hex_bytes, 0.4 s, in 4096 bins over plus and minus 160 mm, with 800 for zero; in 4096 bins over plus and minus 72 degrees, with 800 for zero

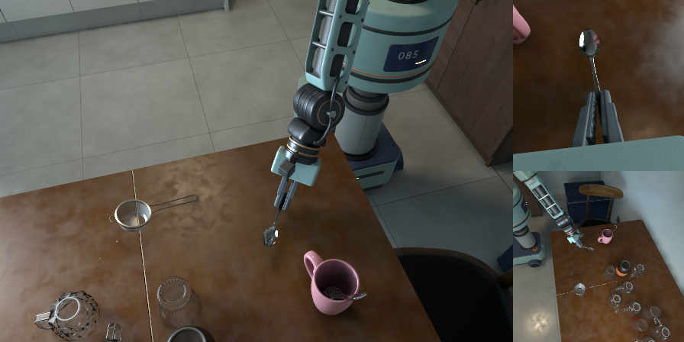R 44 744 459, -31 81 -51, -93 -15 33, 7. Camera 772, 0 80 60, 100 0 0

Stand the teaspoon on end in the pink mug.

B307EF5B97547F84A1FFF
